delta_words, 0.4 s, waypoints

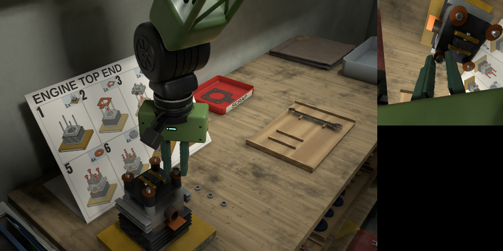R -28 441 529, 0 100 0, -99 0 14, 19. Base. Camera 614, -1 54 84, 100 1 0

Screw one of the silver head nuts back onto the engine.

R right 0 tipaway 0 close 19 B500500500
